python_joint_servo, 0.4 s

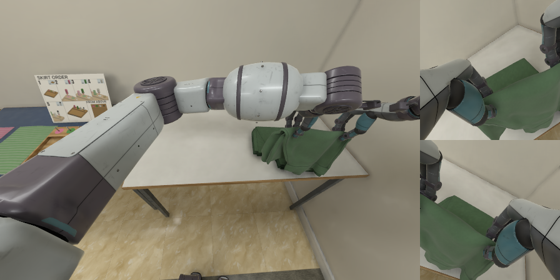R joints 139 87 -120 116 -101 56 -151, 617 -461 261, -9 8 -99, 99 8 -9, 5, tips 22 45 152, 30 70 154, 7 71 153. L joints 102 2 -82 100 48 -99 96, 611 -285 262, -8 -9 -99, -100 -4 8, 3, tips 22 -47 152, 30 -70 155, 6 -71 154. Torso joints 482. Base. Camera 192 8 662, 65 7 -76, 11 -99 0
right.servo_j([2.432, 1.514, -2.093, 2.017, -1.759, 0.970, -2.627])
right.gripper.move(0.005)
right.move_thumb(0.022, 0.045, 0.152)
right.move_index(0.030, 0.070, 0.154)
right.move_middle(0.007, 0.071, 0.153)
left.servo_j([1.786, 0.030, -1.434, 1.751, 0.840, -1.721, 1.673])
left.gripper.move(0.003)
left.move_thumb(0.022, -0.047, 0.152)
left.move_index(0.030, -0.070, 0.155)
left.move_middle(0.006, -0.071, 0.154)
torso.move(0.482)
base.move(0.000, 0.000, 0.000)

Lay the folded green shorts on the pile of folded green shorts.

right.servo_j([2.385, 1.482, -2.116, 1.988, -1.786, 0.903, -2.610])
right.gripper.move(0.000)
right.move_thumb(0.024, 0.068, 0.143)
right.move_index(0.030, 0.056, 0.148)
right.move_middle(0.007, 0.064, 0.150)
left.servo_j([1.762, 0.038, -1.466, 1.726, 0.813, -1.680, 1.674])
left.gripper.move(0.000)
left.move_thumb(0.024, -0.070, 0.144)
left.move_index(0.029, -0.054, 0.148)
left.move_middle(0.006, -0.063, 0.150)
torso.move(0.483)
